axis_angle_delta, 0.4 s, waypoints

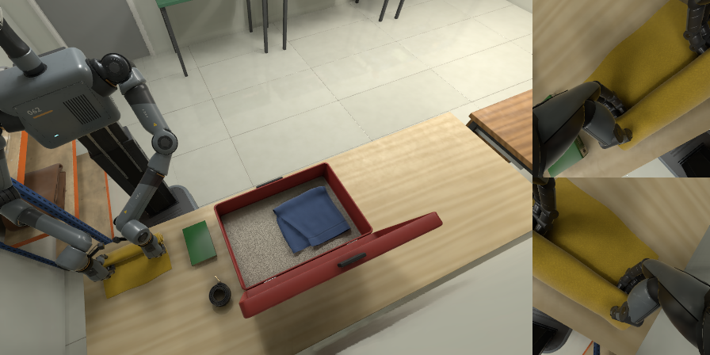R 426 -221 36, -61 10 -79, 78 -12 -62, 31, tips 17 23 123, 26 70 124, 6 70 124, -15 70 121. L 457 -26 34, -61 10 -79, -78 13 62, 31, tips 17 -22 123, 26 -70 125, 6 -70 125, -15 -69 121. Base. Camera 1069 229 1172, -46 26 -85, 54 84 -4

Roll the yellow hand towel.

right position: -0.2 0.1 0.3; rotation: -0.22 -0.98 0.04 3.7; gripper: 4.5; thumb: 0.0 -0.6 0.0; index: 0.1 0.7 0.0; middle: 0.0 0.7 0.0; ring: -0.1 0.7 0.0
left position: -0.2 -0.1 0.2; rotation: -0.21 -0.98 0.01 3.7; gripper: 4.4; thumb: 0.0 0.5 0.0; index: 0.1 -0.7 0.0; middle: 0.0 -0.7 0.0; ring: -0.1 -0.7 0.0
base: 0.0 0.0 0.0
